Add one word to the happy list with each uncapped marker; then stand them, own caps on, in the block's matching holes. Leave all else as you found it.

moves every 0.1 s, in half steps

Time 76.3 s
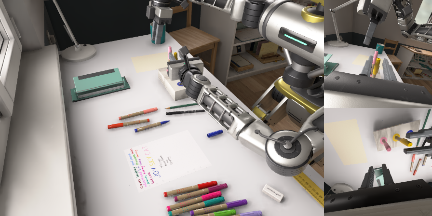C539 R491591462482598493537500407023e536564523 L508596446474500597597499526028e565600335

hold
hold
L503500490
L506502477498500500500
R494500497 L513502455496502502500
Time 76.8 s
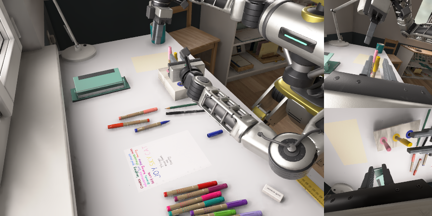C539 R491591462482598493537500407023e536564523 L510596443474501597597500526028e565600332

R489500493 L521506438491508505500
R474504479500500498500 L529514435479518510500
R460508460502502496500e456490461 L535522439466526517500
R453520427503502490500e430492434 L536528443457532522500
R461528395505500486497e417498409 L538532442451536525500
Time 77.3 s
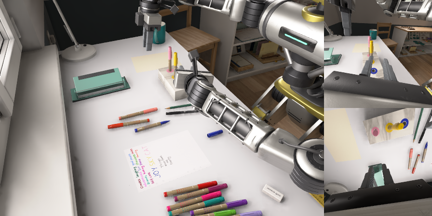C539 R482594450488599495536500407023e526563514 L518602426493526596598518502028e569590319

R479538379508500483497 L537534439449538525500
R497538377508500481500 L537532439449538525500
R513540379506500481500 L535532437449538525500
R524540384506500481500 L535532435449538525500
R528540384508500481500e469496390 L535530435451538525500e498466496
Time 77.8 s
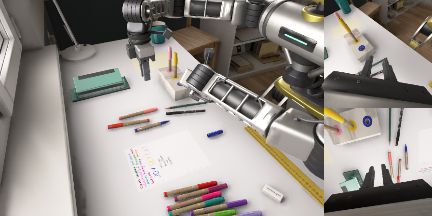C539 R483604420505600502536500407020e509565483 L527610411511565575587530461028e568573314

R526542384508500481500e480494387 L533530433451538525500e498440496
R524548388506500481500e488508384 L531528433449538525500
R525558398506500483500 L529526433449538525500
R518556421503500486500 L529528433451538525500
R513544449503500492500 L527524430451536525500
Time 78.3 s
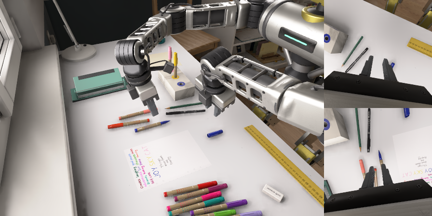C539 R490618391522597509536500407020e506568453 L537618390510596528555518419028e569558314

R506526477500500496500 L525520436453534523500
R501510492 L520518446460530520500
L514512465472520513500
L508504481485510506500
L503502492494504501500
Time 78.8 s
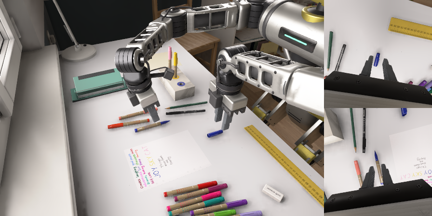C539 R490621389523597509536500407020e507570450 L541621379500600500537500407028e569550315

hold
hold
hold
R500508500 L500510502e498498502
R500518500 L502520502
R500530500 L500530502
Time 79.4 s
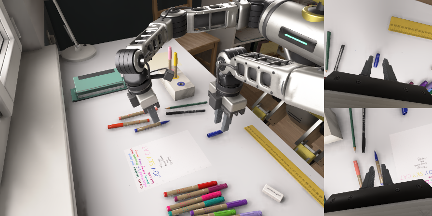C539 R490622389523597509536500407020e507570450 L541623380500600500537500407028e569550316

R502534500 L500536500
R500528500 L500532500
R500522500 L502526500
R500516500 L500514500
R500512500
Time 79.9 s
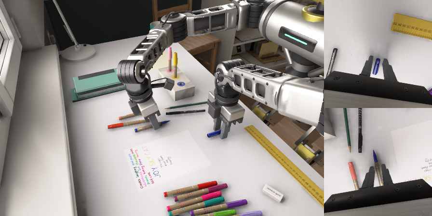C539 R490629389523597509536500407020e507574450 L541631380500600500537500407028e567554316

hold
R500502500500500500479 L500500500500500500472
hold
hold
hold
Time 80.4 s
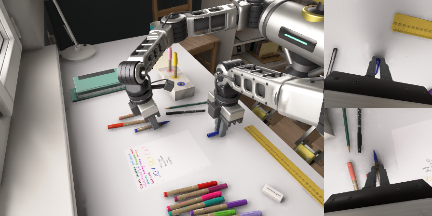C539 R490630389523597509536500407010e507574450 L541631380500600500537500407012e567554316

R500498500 L500498500
R500488500 L500490500
R502474500498500500500 L500474502502500500500
R509448495490500497500 L502448504510500503500
R517428488481500492500 L501428506519500508500
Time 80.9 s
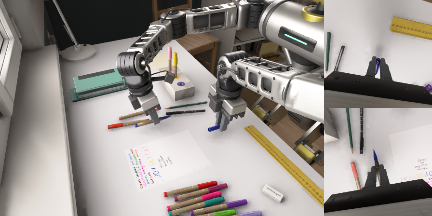C539 R491622388525597504536494407010e507572451 L541623380498600505537505407012e569552314

R531422477465500486500 L503422512535500514500e556484444
R542424468452500481500 L504426519550500519500e574504429
R548426465442500476500 L504426519558502522500
R550424463438500475500 L504424519560502522500
R552422463440500476500 L504422519560500522500
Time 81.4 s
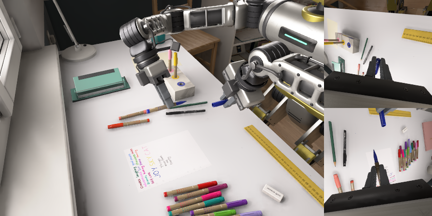C539 R503601379542581459530445422010e506573465 L542601385480584551530555422012e589555297

R552424467442500478500 L502424518558500522500
R551436477452500481500 L495438512548500519500
R546452487463498484500 L486454503537500514500
R533474493479498492500 L486474499521500506500
R518490500492500497500 L488490497508500503500
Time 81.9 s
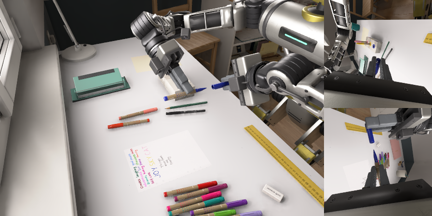C539 R515588375552557436522419446010e508581474 L540588386470559575522581446012e602565290

hold
L498500500
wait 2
R502500500 L498500500
R506500503 L494498499500502498500
R510500503 L492498499
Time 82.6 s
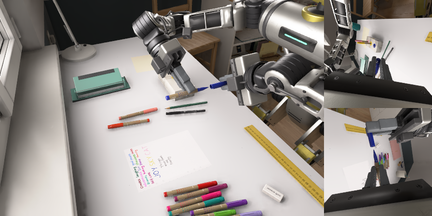C539 R516588375552557436521419446010e509582475 L538588386471559576521581445012e601565290

R512500505 L488500497
R512500505 L486502495
R514500505 L486500495
R514500505 L486500495
R514500505 L486500495
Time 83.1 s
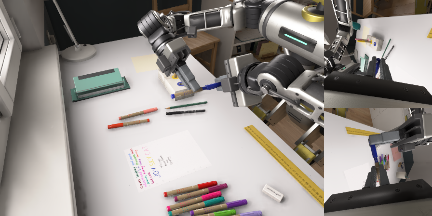C539 R519588377551557436521419446010e509582477 L535588385471559576521581445012e600566291

R512500505500498498500 L486500495500498502500e500492500
R514500505 L486500495500496502500
R515500506500496496500 L485500494500496504500
R521500506500492496500 L479498490500494504500
R525500507503490494500 L475498487500492504500
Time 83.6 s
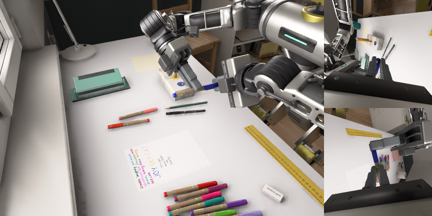C539 R520588378551556435521419446010e509583478 L534588385471558576521581446012e599565291

R529500507 L473500487497490506500
L473500485
L475498485
R522500500501492494500 L481498486500492504500
R516500500500494496500 L489498489500496502500
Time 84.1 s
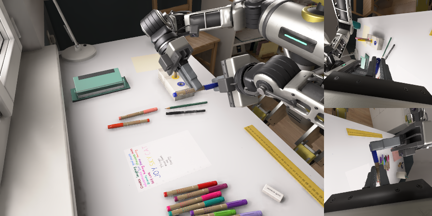C539 R520588378551557435521419446010e509582478 L533588385470558576521581445012e599565291

R508500497500496498500 L497498494500498500500
R500500496500498498500 L500498498500498500500
R498502498 L502500500
hold
L504500502
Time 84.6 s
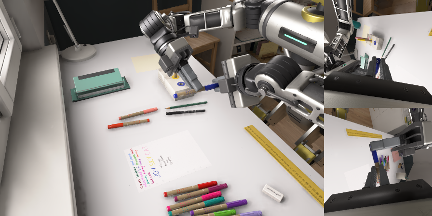C539 R521588377552556436521419446010e509583477 L534588384470559575522581446012e600565291

R496500500
hold
hold
R500500500500500500500
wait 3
R500500500
hold
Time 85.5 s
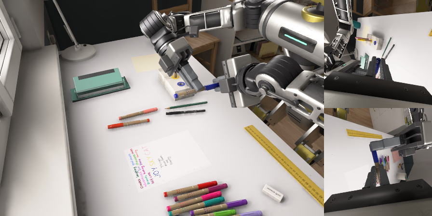C539 R521588377553556436521419446010e509583477 L534588385470559575522581446012e600565291

hold
hold
hold
R500500500500500500513
hold
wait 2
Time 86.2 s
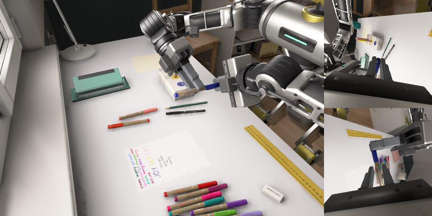C539 R521588377552556436521419446023e509583477 L534588385470558576521581446012e600565291

R494496503
R485490510500502500500
R477482530504502504500
R468480555509502509500
R466488579516506518500 L500500502502500498500
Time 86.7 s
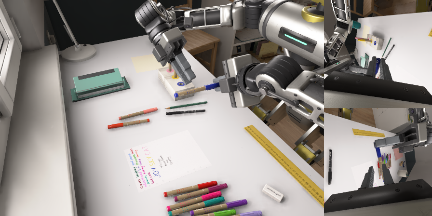C539 R515584386548562438524422442023e510580481 L534588385470558576522581446012e600565291

R466504597525508527500 L497498510505498492500
R466514609533510534500 L491496525512494483500
R465518619538510536500 L485496543521490470500
R465518623540510536500 L480496556530488459500
R463516623540510536500e534466562 L475494566535486453500
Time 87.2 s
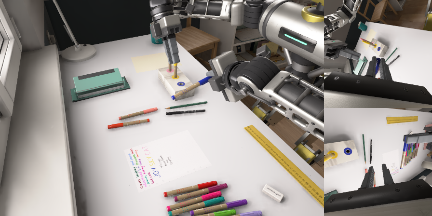C539 R505588417518590460538456419023e516571499 L530587395479550584547581464012e592567295

R463516623538510538500 L475492570535484451500
R463514625538510538500 L475492568535484451500
R466512615537510534500 L473492568537484450500
R472508596531508529500 L471490567537482450500e456526538
R481506566522506520500 L471490567535482451500e460524538
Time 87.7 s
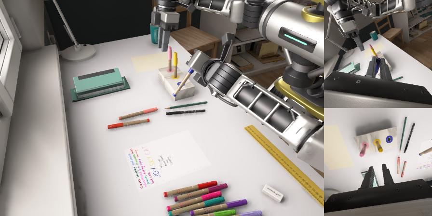C539 R497591447486598490537496407023e527566514 L523585414483527595583555499012e578574304

R490502535511504511500 L471490565535484451500e464528538
R495500512 L471490565535484451500
R498500502502500500500 L471492565535484451500
R500500500 L472498559533486455500e475552548
L477508548528488463500e485556543
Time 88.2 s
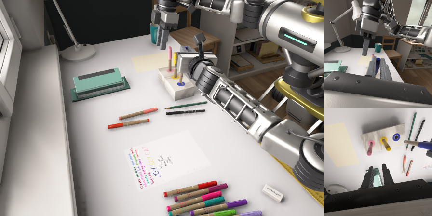C539 R496591450482598493536500407023e528566516 L515583431477505597597510522012e568584317

L485512533519490474500e493544531
L492510515509494487500e500532518
L496508504e501516508
hold
hold
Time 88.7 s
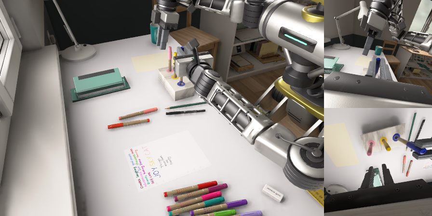C539 R496591450482598493536500407023e528566516 L513585434474501596596500526012e568592322

hold
L500504502
L500506502502500498500
L500508502
L500508500
L500510500
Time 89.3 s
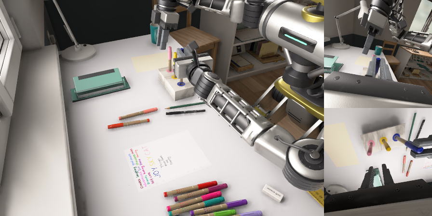C539 R496591450483598493536500407023e528566516 L513587435474500596596499526012e568594322

L500510500
L502510500
L502508500
L500506500
hold
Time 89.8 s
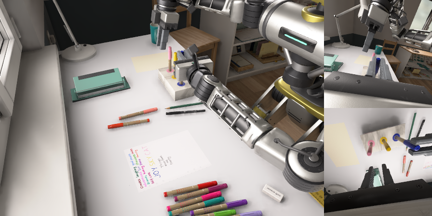C539 R496591450483598493536500407023e528566516 L513589435474500596596499526012e569595323

hold
hold
L500504500
L500512500
L500524500
L500530500
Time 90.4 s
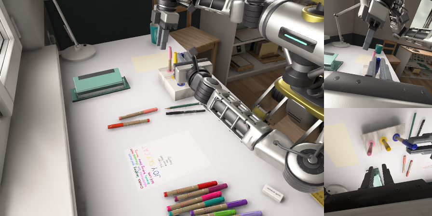C539 R496591450483598493536500407023e528566516 L513592435474500597597499526012e570598323

L500524500
L500516500500500500516
hold
hold
hold
